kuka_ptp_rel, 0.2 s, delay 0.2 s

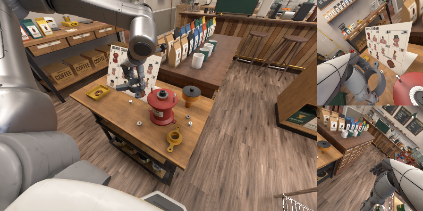R joints 16 107 31 108 -75 93 -150, 406 -387 444, 0 0 -100, 100 0 0, 104, tips 9 -10 133, 25 112 135, 7 113 135, -11 113 131. L joints 120 77 -109 120 -94 96 -53, 492 317 241, 0 -1 -100, -39 -92 1, 72, tips 11 -5 134, 25 -93 135, 6 -94 135, -11 -46 61. Torso joints 646. Base. Head 25 45. Camera 126 34 546, 64 29 -71, 42 -91 0

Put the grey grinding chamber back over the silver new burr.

R: PTP_REL {A1 0.10, A2 0.03, A3 0.11, A4 0.17, A5 0.04, A6 0.11, A7 0.20}
L: PTP_REL {A1 -0.67, A2 -9.24, A3 -2.60, A4 -11.22, A5 10.50, A6 2.18, A7 11.84}
L: GRIP(57.2)
L: SET_thumb({thumb_x -1.0, thumb_y -0.1, thumb_z 0.0})
